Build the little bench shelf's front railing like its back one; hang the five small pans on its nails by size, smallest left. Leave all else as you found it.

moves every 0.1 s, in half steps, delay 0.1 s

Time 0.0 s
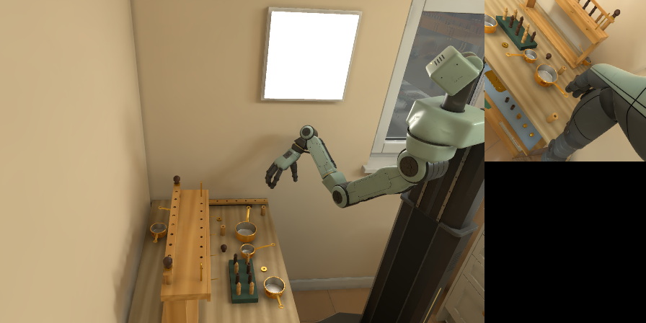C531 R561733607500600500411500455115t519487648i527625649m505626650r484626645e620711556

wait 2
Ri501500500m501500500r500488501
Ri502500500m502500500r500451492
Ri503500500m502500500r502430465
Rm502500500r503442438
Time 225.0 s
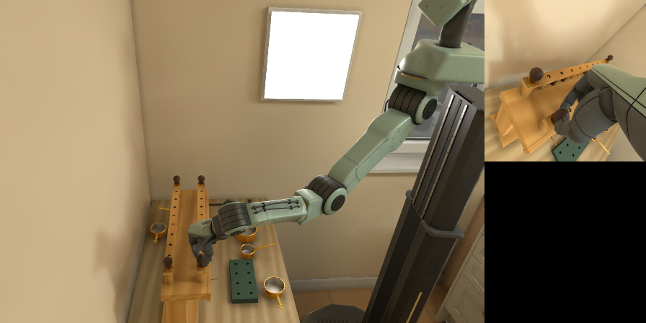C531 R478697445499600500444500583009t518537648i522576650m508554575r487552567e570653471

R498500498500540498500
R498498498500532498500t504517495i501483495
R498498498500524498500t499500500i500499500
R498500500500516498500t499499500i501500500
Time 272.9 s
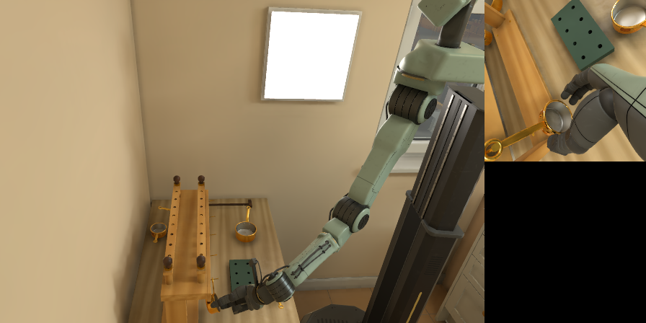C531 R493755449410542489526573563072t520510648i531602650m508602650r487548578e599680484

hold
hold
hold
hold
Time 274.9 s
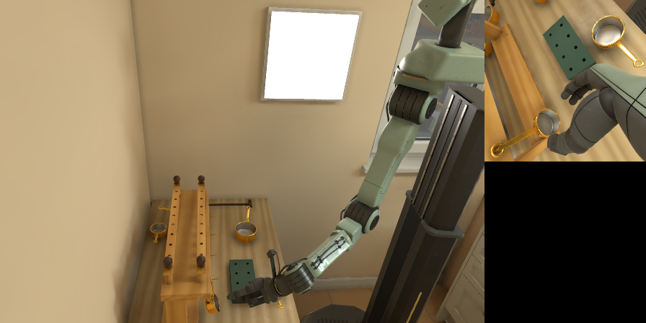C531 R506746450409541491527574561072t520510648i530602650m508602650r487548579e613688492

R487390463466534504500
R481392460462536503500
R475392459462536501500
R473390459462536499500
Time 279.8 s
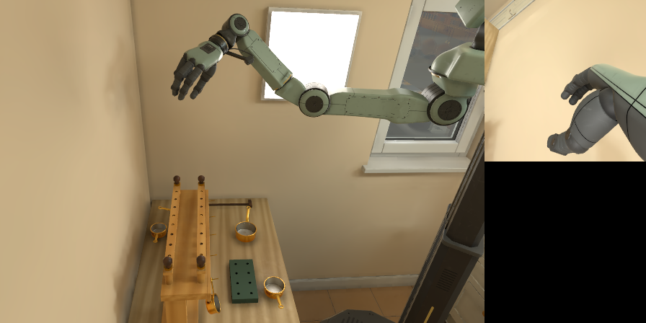C531 R463589508452587485465465413072t520510648i530602650m508602650r487548579e565599535

B476502434
R502498498500502500500 B476502433
B477502434
B477502435
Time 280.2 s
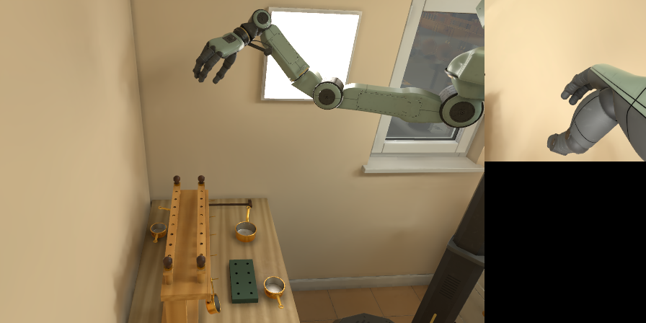C531 R477588548450587496447465423072t520510648i530602650m508602650r487548579e582599553

B478502437
B479502440
B480501443
B481501446
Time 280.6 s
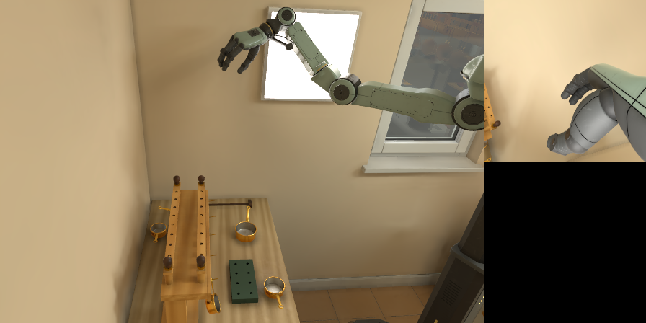C531 R494589578450587504434465434072t520510648i530602650m508602650r487548579e601599566

B482501448
B483501452
R498500500 B485501456
B487501461
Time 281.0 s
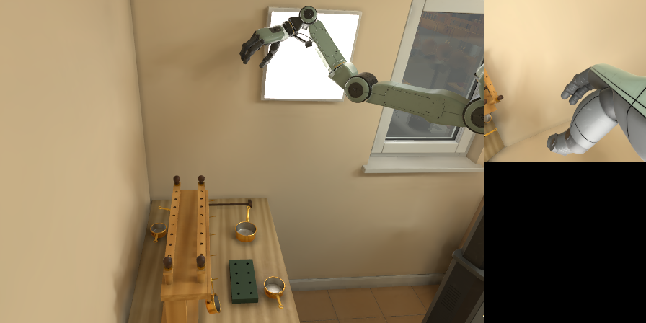C531 R514588603452587513424465445072t520510648i530602650m508602650r487548579e617599573

R498500498 B489501466
B490501471
R498502498 B492501476
B494501482
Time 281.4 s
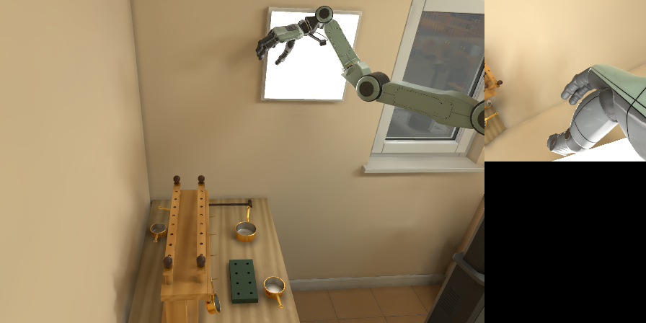C531 R532588620453587519418465455072t520510648i530602650m508602650r487548579e629599576

R498500498500498500500 B496501488
B498501494
B502501500
B508501507
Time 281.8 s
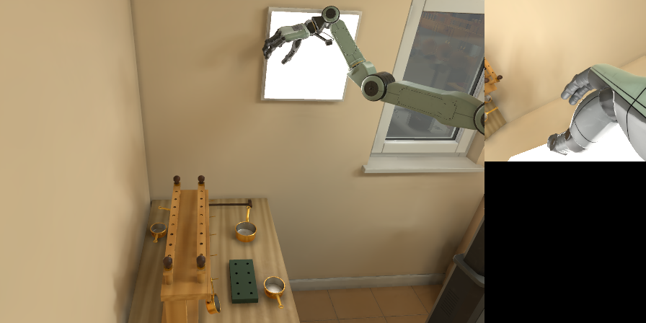C531 R538588623454586520416465458072t520510648i530602650m508602650r487548579e633599577

B514501514
B521501520
B529501526
R496502502 B535501531
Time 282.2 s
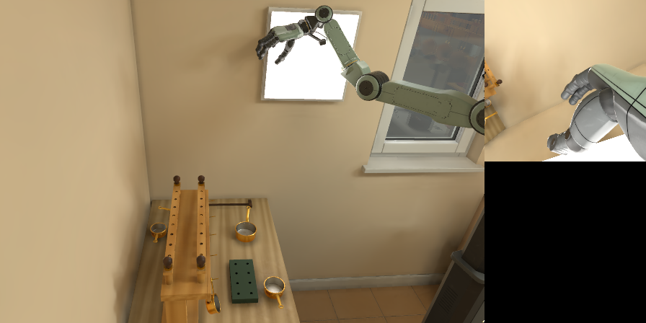C531 R529588619453586517419465453072t520510648i530602650m508602650r487548579e626599579

R496502502 B540502538
B545502546
R496502497 B550502550
B553502554
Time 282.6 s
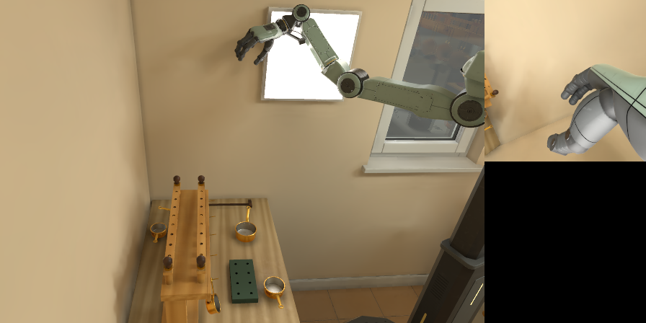C531 R509588613451586512425465444072t520510648i530602650m508602650r487548579e607599584

B555503559
B557503562
B559503562
B559503563
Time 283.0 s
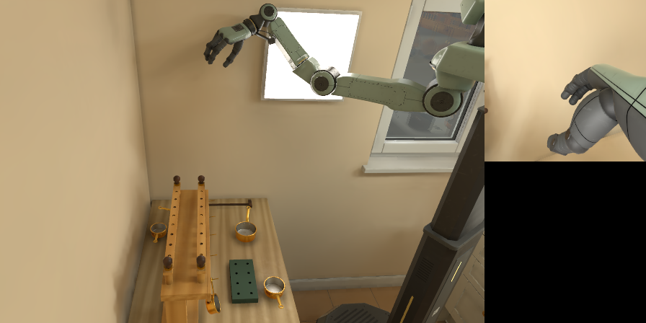C531 R476589595450587502438465430072t520510648i530602650m508602650r487548579e581599587

B558503564
B556503562
B554503559
R501498496 B551503556
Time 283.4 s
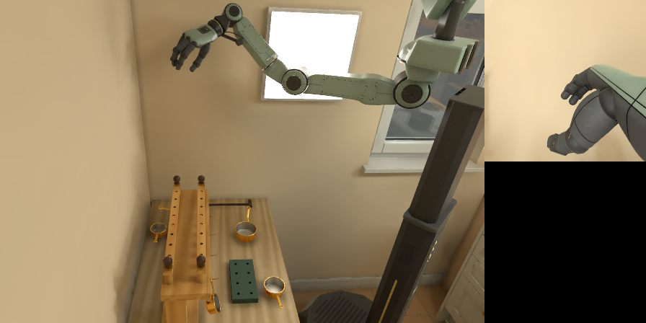C531 R447589572451587492453465419072t520510648i530602650m508602650r487548579e552599585

B547502551
B542502545
R504498501 B536502540
B531501534
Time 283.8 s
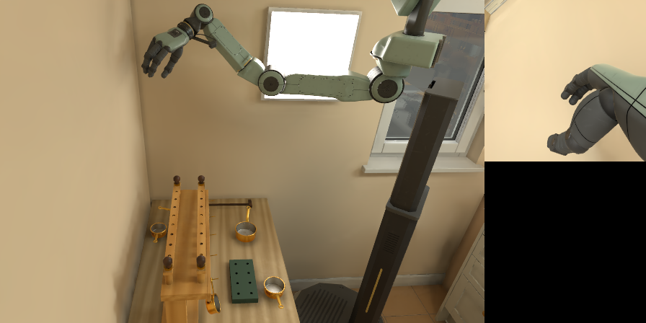C531 R428589549453587484466465412072t520510648i530602650m508602650r487548579e530599578

R504498499 B524501525
B517501518
R504496503 B510501511
hold
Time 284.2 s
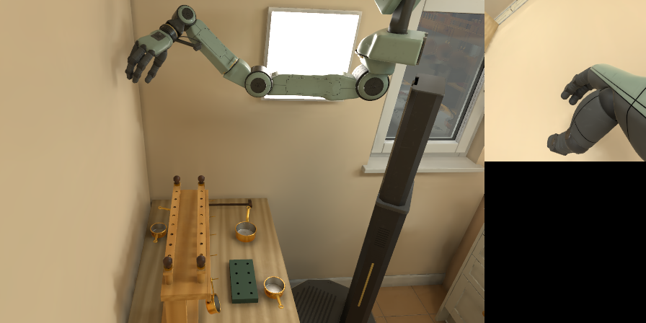C531 R419589535454587480474465410072t520510648i530602650m508602650r487548579e518599574

hold
hold
hold
hold
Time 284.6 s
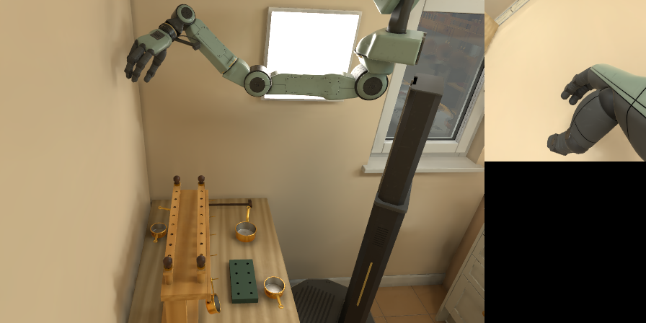C531 R420588536454587480474465410072t520510648i530602650m508602650r487548579e518599574

hold
hold
hold
B500500500
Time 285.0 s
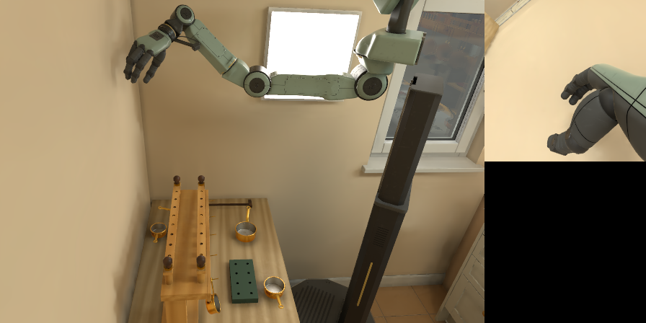C531 R419589534454587479475465410072t520510648i530602650m508602650r487548579e518599573

R502502500
R500508500e500508498
R498514500e500512500
R498520500e500518500
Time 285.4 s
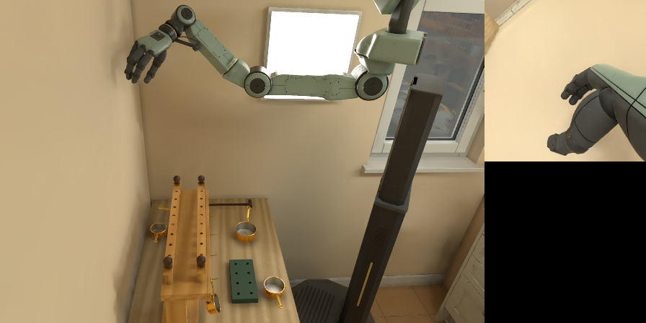C531 R420589534454587479475465410072t520510648i530602650m508602650r487548579e518600573

R500524500e500524500
R502530500e500532500
R502536500e500538500
R500544500e500542500
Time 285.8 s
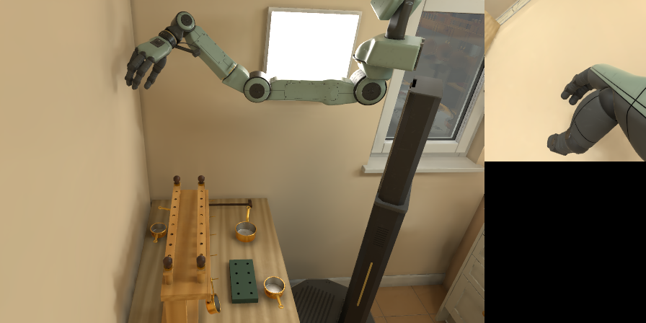C531 R419595534454587479475465410072t520510648i530602650m508602650r487548579e518606573

R498540500e500540500
R500540500e500540500
R502538500e498538500
R502542500e498542500
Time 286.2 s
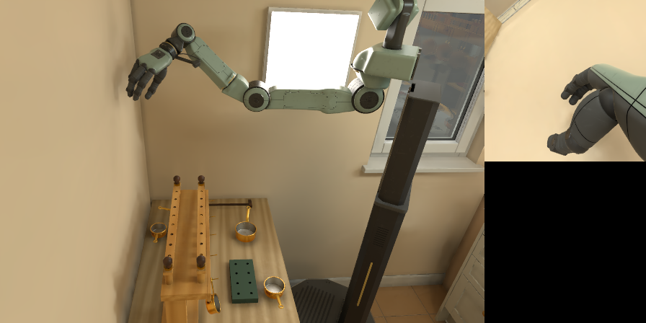C531 R419604534454587479475465410072t520510648i530602650m508602650r487548579e518615573

R500540500e500540500
R500538500e500538500
R500536502e500536500
R500536502e500536500
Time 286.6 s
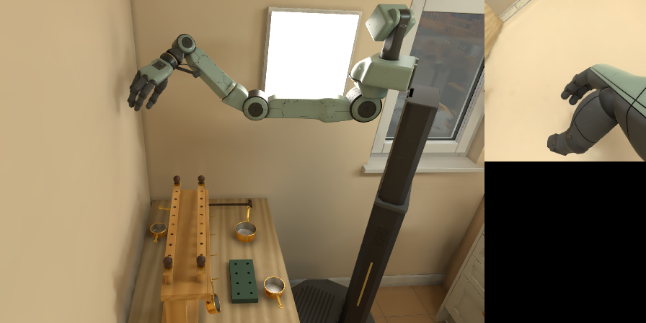C531 R419613534454587479475465410072t520510648i530602650m508602650r487548579e518624573

R500538500e500538500
R500538500e500538500
R500536500e500536500
R500536500e500536500
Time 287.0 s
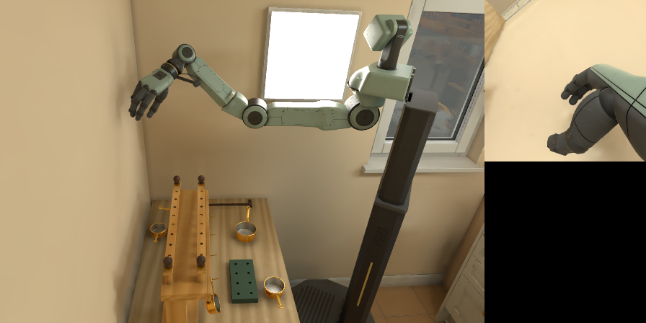C531 R419621534454587479475465410072t520510648i530602650m508602650r487548579e518632573

R502536500e500538500
R502536500e500538500
R500534500e500534500
R500536500e498534500
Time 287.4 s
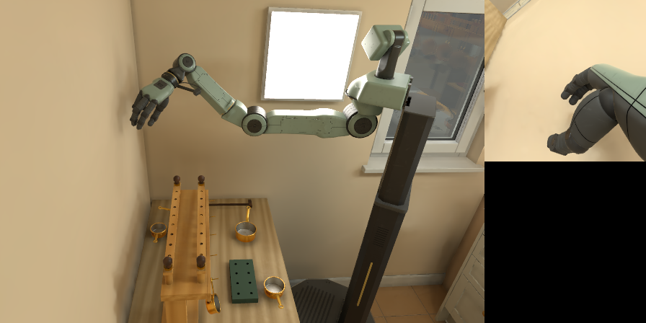C531 R420630534454587479475465410072t520510648i530602650m508602650r487548579e518641573

R500536500e500536500
R500534500e500534500
R500534500e500534500
R500534500e500534500
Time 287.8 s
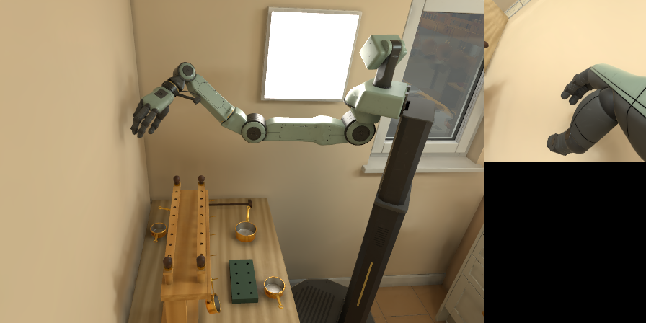C531 R419637534454587479475465410072t520510648i530602650m508602650r487548579e518648573

R500536500e500536500
R500536502e500538500
R500542502e500542500
R500540500e500542500
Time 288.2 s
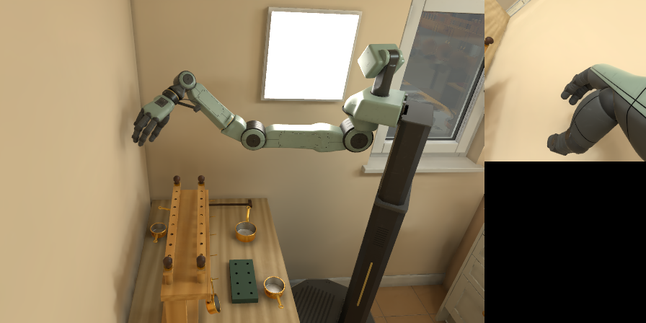C531 R419645534454587479475465410072t520510648i530602650m508602650r487548579e518656573

R500542500e500542500
R502542500e500544498
R502544500e500544498
R500536500e500536500
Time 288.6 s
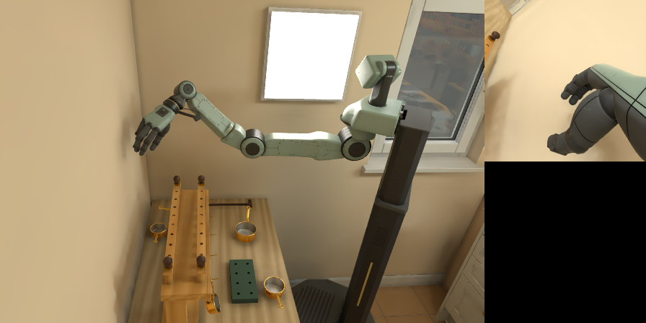C531 R419656534454587479475465410072t520510648i530602650m508602650r487548579e518666573

R500534500e500534500
R500532500e500532500
R500534500e500534500
R500534500e500534500
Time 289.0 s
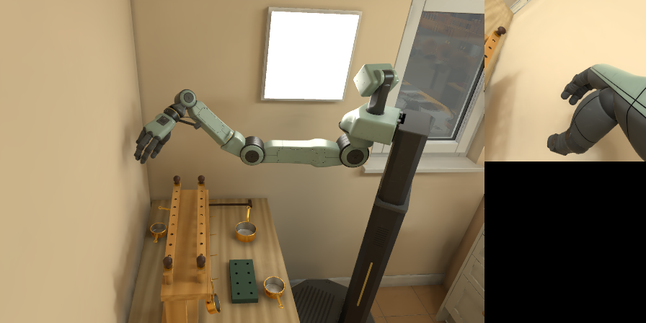C531 R419663534454587479475465410072t520510648i530602650m508602650r487548579e518674573

R500536500e500536500
R500538500e500538500
R500538500e500538500
R500538500e500538500
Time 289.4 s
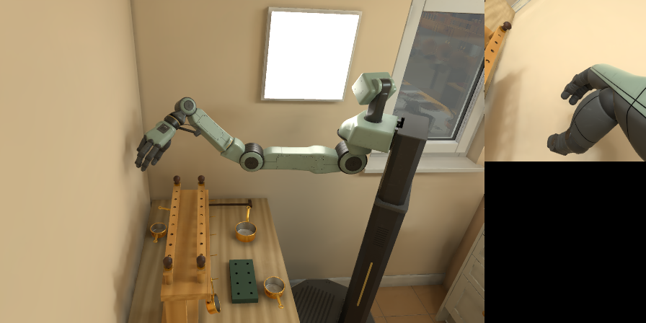C531 R419672534454587479475465410072t520510648i530602650m508602650r487548579e518682573

R500536500e500536500
R502534500e500536500
R502532502e500534500
R500532502e500532500
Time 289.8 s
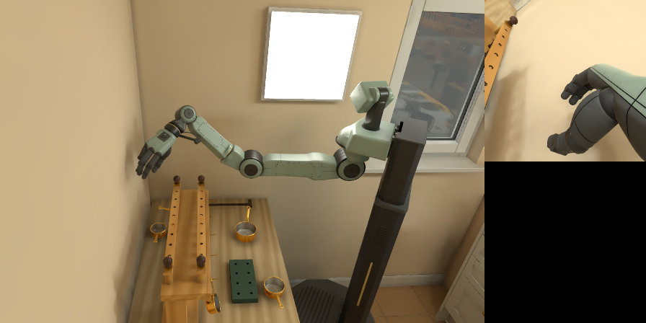C531 R419680534454587479475465410072t520510648i530602650m508602650r487548579e518690573

R500530500e498530500
R500526500e498528500
R500520500
R500514500e500514500
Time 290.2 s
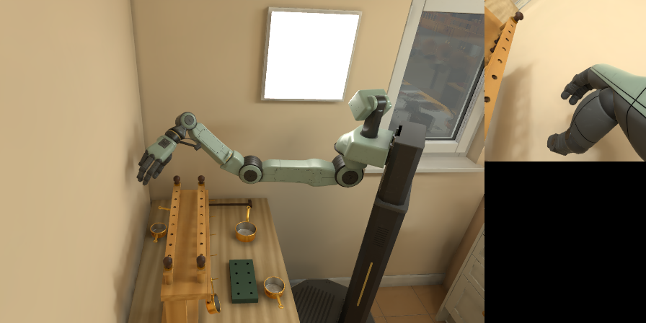C531 R419687534454587479475465410072t520510648i530602650m508602650r487548579e518697573

R500508500
hold
hold
hold
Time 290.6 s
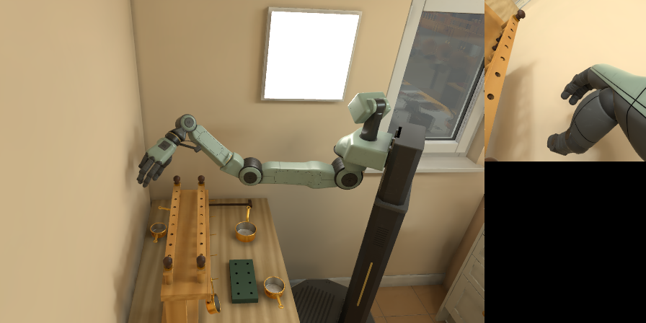C531 R419688534454587479475465410072t520510648i530602650m508602650r487548579e518699573

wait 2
R502510500e500512500
R502526500e500528498
R500540500e500540500
R498544500e500542500
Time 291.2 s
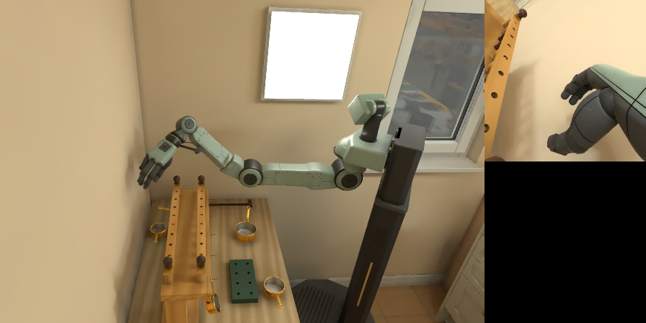C531 R420691534454587479475465410072t520510648i530602650m508602650r487548579e518702573

R500540500e498538502
R500528500e500530500
R500512500
hold
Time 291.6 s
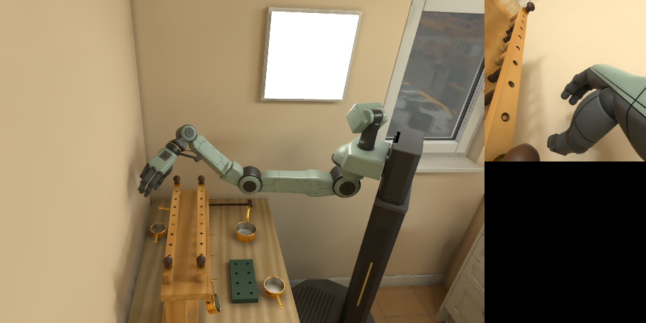C531 R419700534454587479475465410072t520510648i530602650m508602650r487548579e518710573

hold
hold
hold
R494514515498504496500t500499500i500501500m500502500
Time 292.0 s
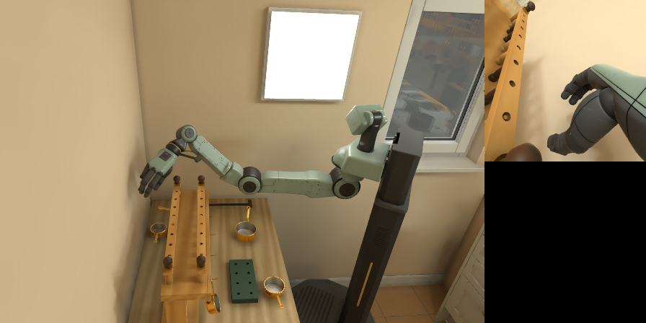C531 R419700534454587479475465410072t520510648i530602650m508602650r487548579e518711573

R488526530495508491500t500495500i500505500m500505500
R482544549492512487500t500493500i500506500m500506500
R482558561490514483500i500505500m500505500
R489574568489512479500
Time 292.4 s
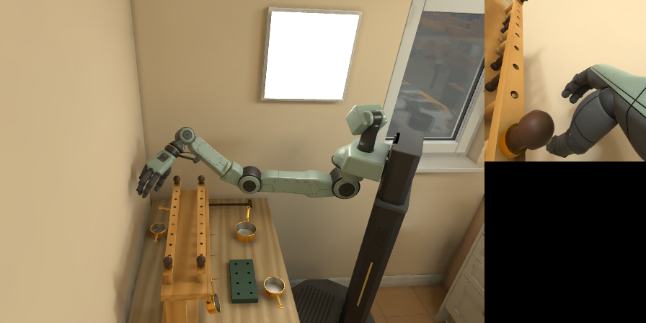C531 R417706540458588479468464413081t520506648i530606650m508606650r487548579e518712577

R497584571491510479500
R505594566497510478500
R507600558503508477500
R506602548507508479500
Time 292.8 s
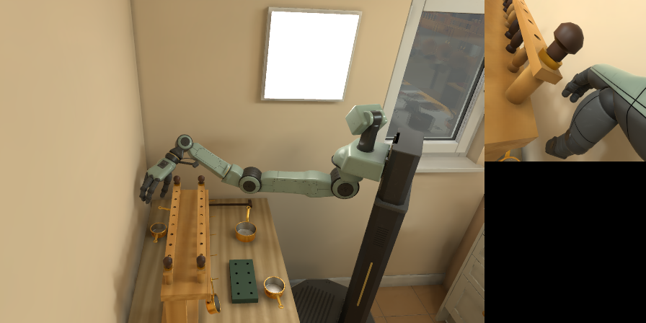C531 R417727557473594477453466418086t520504648i531608650m508609650r487548579e519718585

R503606538507510479500
R495610527508512481500
R488608516508514485500
R486592504507512491500
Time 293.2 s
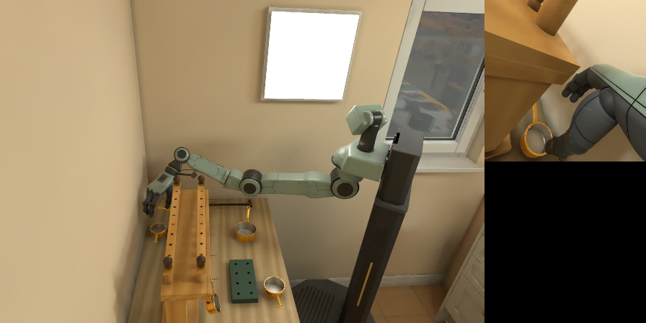C531 R417751565487598483442478421086t520504648i530608650m508609650r487548579e520723587

R488576498505508495500
R492556497
R498538498500502502500
R500520500500502502500
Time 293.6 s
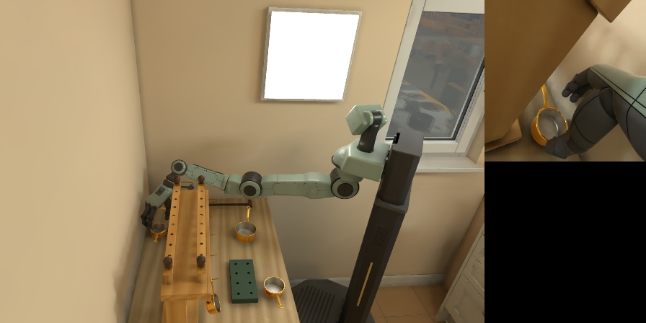C531 R415767565490598486438483424086t520504648i530608650m508609650r487548579e520724586

hold
hold
hold
R500512498500502500500
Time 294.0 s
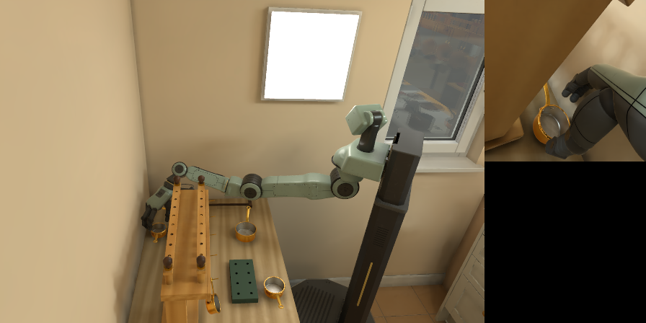C531 R415768565489598486437482424086t520504648i530608650m508609650r487548579e521727586

R502524498500506500500
R502530498500506500500
R500528498500504500500t500503500i500499500m500498500
R500524498t500507500i500496500m500495500
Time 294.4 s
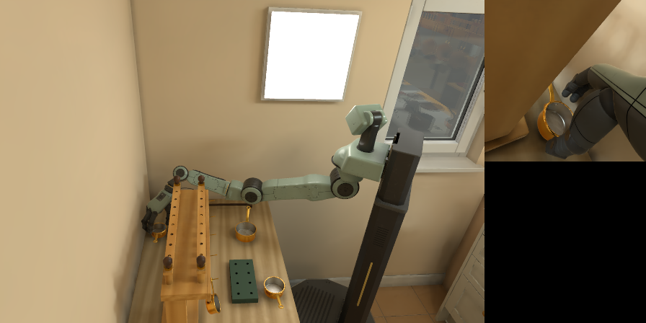C531 R415773565489598487435483426086t520504648i530608650m508609650r487548579e522732585

R500522498
R500512500t500506500i500496500m500495500
Rt500505500i500496500m500495500
Rt500505500i500495500m500495500
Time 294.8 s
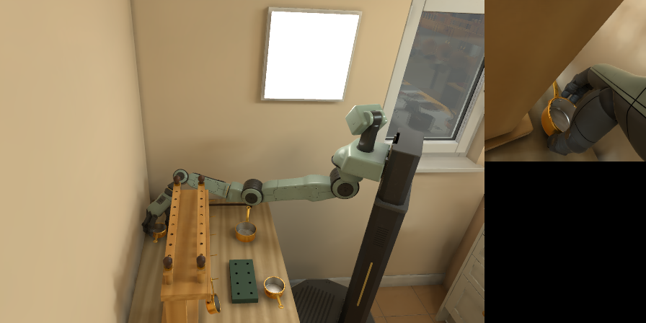C531 R415777564488598487434483427073t520511648i530604650m508603650r487548579e523734585

R500500500t500504500i500495500m500495500
Rt500505500i500495500m500495500
Rt500499500i500495500m501500500
Ri501500500m500501500
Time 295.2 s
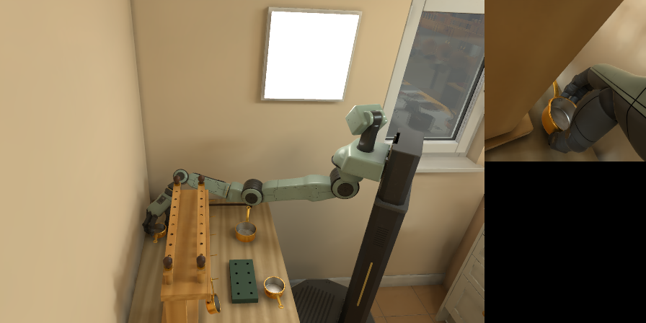C531 R415777564488598487434483427065t520514649i530598650m508598650r487548579e523734585

Rt500513499i500495499m500494499r500500499
Rt501528497i499489499m499487498r500500496
Rt502537493i498483498m500482496
Rr500500496
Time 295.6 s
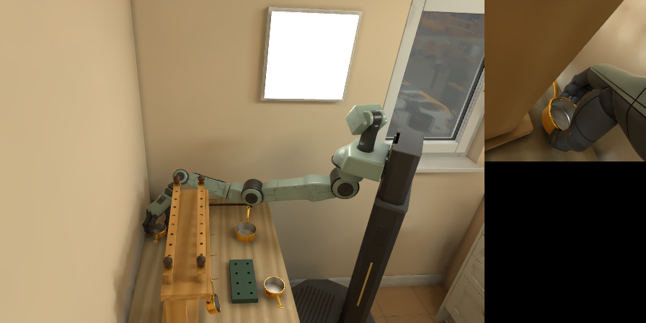C531 R415777564489598487434483427062t520516649i531597650m508598650r487549577e523734585

Rt503536492i498481498m500480496r500500497
R500496500r500500497
R500482500r500501497
R500460500
